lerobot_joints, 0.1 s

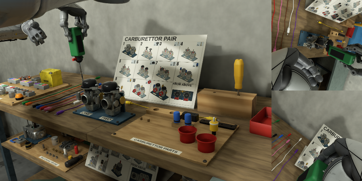R joints 96 15 -58 75 -126 95 -108, 621 171 1122, 1 0 -100, 100 1 1, 35, tips 14 22 134, 26 72 135, 8 73 134, -11 47 60. L joints 52 65 -42 52 -38 112 -128, 575 361 1159, -58 -80 18, -27 39 88, 22, tips 15 -31 134, 25 -69 136, 6 -70 135, -11 -70 131. Torso joints 729. Base. Camera -33 -636 1204, 74 60 -30, 61 -79 -8
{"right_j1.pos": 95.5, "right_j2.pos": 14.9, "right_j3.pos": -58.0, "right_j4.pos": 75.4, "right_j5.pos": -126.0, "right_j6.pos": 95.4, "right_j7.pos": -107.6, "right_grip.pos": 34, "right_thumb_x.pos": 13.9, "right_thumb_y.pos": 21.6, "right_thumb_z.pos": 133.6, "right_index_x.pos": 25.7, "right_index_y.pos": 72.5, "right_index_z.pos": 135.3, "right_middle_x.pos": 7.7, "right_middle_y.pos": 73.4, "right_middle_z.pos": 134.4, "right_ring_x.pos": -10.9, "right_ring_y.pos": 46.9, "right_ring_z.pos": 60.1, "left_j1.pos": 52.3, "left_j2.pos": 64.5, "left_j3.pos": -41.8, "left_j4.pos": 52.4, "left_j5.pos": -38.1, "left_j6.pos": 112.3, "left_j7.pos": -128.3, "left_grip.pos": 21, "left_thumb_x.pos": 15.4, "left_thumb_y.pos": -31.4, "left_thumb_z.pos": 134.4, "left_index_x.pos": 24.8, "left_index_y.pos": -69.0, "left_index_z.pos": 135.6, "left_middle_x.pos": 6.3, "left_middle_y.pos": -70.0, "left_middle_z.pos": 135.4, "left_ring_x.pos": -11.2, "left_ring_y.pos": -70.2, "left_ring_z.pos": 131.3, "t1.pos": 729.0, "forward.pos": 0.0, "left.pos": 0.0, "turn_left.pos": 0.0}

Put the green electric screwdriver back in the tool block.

{"right_j1.pos": 95.2, "right_j2.pos": 14.7, "right_j3.pos": -58.4, "right_j4.pos": 75.3, "right_j5.pos": -126.3, "right_j6.pos": 95.5, "right_j7.pos": -107.0, "right_grip.pos": 20, "right_thumb_x.pos": 18.9, "right_thumb_y.pos": 69.5, "right_thumb_z.pos": 113.6, "right_index_x.pos": 22.5, "right_index_y.pos": 47.6, "right_index_z.pos": 126.2, "right_middle_x.pos": 5.4, "right_middle_y.pos": 49.7, "right_middle_z.pos": 124.4, "right_ring_x.pos": -10.9, "right_ring_y.pos": 47.0, "right_ring_z.pos": 60.1, "left_j1.pos": 52.4, "left_j2.pos": 64.4, "left_j3.pos": -41.9, "left_j4.pos": 52.1, "left_j5.pos": -38.1, "left_j6.pos": 112.5, "left_j7.pos": -128.4, "left_grip.pos": 21, "left_thumb_x.pos": 15.5, "left_thumb_y.pos": -31.8, "left_thumb_z.pos": 135.2, "left_index_x.pos": 24.8, "left_index_y.pos": -69.2, "left_index_z.pos": 135.6, "left_middle_x.pos": 6.3, "left_middle_y.pos": -69.9, "left_middle_z.pos": 135.5, "left_ring_x.pos": -11.2, "left_ring_y.pos": -70.5, "left_ring_z.pos": 131.3, "t1.pos": 728.6, "forward.pos": 0.0, "left.pos": 0.2, "turn_left.pos": 0.0}
